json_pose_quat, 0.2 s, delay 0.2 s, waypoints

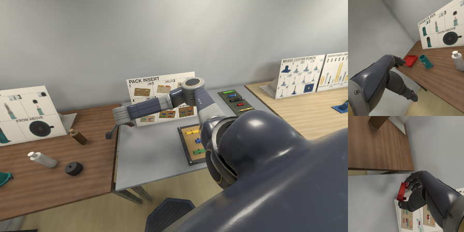R 600 -122 85, 14 -35 -93, 96 29 3, 50, tips 15 14 124, 21 85 125, 3 73 125, -12 73 121, -28 75 109. L 484 426 254, 33 18 -93, -82 -43 -37, 96, tips 15 12 123, 21 -106 124, 4 -106 125, -13 -107 122, -28 -104 102. Base. Head -40 48. Camera 95 -50 625, 51 -43 -74, -64 -77 0
{"right": {"position": [0.600, -0.122, 0.085], "rotation": [0.162, 0.585, 0.788, -0.101], "gripper": 0.050, "thumb": [0.015, 0.014, 0.124], "index": [0.021, 0.085, 0.125], "middle": [0.003, 0.073, 0.125], "ring": [-0.012, 0.073, 0.121], "little": [-0.028, 0.075, 0.109]}, "left": {"position": [0.484, 0.426, 0.254], "rotation": [0.163, -0.841, 0.506, -0.097], "gripper": 0.096, "thumb": [0.015, 0.012, 0.123], "index": [0.021, -0.106, 0.124], "middle": [0.004, -0.106, 0.125], "ring": [-0.013, -0.107, 0.122], "little": [-0.028, -0.104, 0.102]}, "base": [0.000, 0.000, 0.000], "head": [-0.697, 0.837]}

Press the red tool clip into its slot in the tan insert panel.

{"right": {"position": [0.541, -0.103, 0.085], "rotation": [0.173, 0.466, 0.864, -0.076], "gripper": 0.035, "thumb": [0.016, 0.030, 0.122], "index": [0.021, 0.071, 0.124], "middle": [0.004, 0.071, 0.125], "ring": [-0.013, 0.073, 0.121]}, "left": {"rotation": [0.161, -0.840, 0.508, -0.098]}, "base": [0.000, 0.000, -0.001]}
